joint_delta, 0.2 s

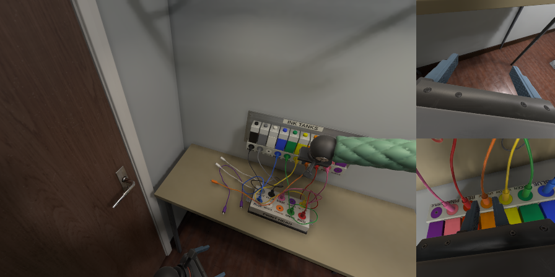R joints 87 63 -114 115 43 -62 -90, 744 -404 1036, 48 -18 -86, 35 94 0, 26. L joints -23 22 -29 119 -140 34 -39, 418 -6 813, 48 -72 -50, -83 -56 0, 100. Torso joints 903. Base. Camera 143 0 1672, 76 4 -65, 4 -100 0

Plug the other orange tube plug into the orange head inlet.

R521486494524545449544500 L500500501502499502501500 T498 B500500500
